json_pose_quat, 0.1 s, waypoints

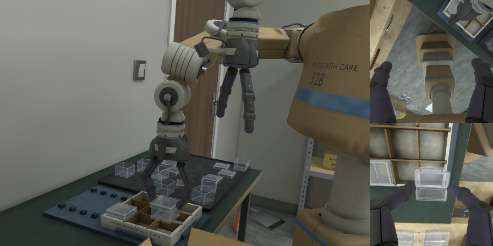R 444 -58 105, -1 -1 -100, -79 62 0, 48, tips 0 -32 145, 0 32 146. L 344 40 314, 0 0 -100, 0 -100 0, 126, tips 0 75 146, 0 -74 147. Base. Camera 600 659 422, -25 -95 -19, -97 24 8
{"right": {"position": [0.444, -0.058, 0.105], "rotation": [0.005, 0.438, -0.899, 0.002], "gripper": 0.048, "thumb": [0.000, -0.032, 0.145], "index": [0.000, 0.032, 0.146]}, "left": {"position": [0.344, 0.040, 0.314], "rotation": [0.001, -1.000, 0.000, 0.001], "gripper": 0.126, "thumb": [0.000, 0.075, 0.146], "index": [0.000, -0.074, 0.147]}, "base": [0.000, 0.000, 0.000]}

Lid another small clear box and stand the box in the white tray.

{"right": {"gripper": 0.034, "thumb": [0.000, -0.010, 0.139], "index": [0.000, 0.001, 0.135]}, "left": {"position": [0.345, 0.040, 0.314]}, "base": [0.000, 0.000, -0.001]}
